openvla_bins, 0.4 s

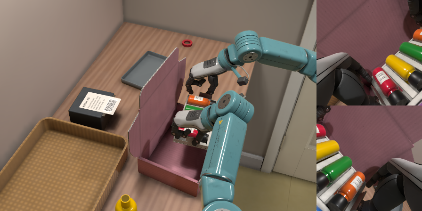R 128 -41 1243, -6 65 76, -98 -18 7, 20, tips 15 23 125, 15 72 125, 6 43 74. L 77 90 1108, -4 64 76, 92 32 -22, 21, tips 13 -21 124, 15 -72 125, 6 -43 74. Base. Camera 960, 1 -72 -69

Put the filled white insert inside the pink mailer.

117 144 117 124 139 141 15 128 128 128 128 128 128 128 128 128 102 141 120 124 142 144 15 128 128 128 128 128 128 128 128 128 128 128 128
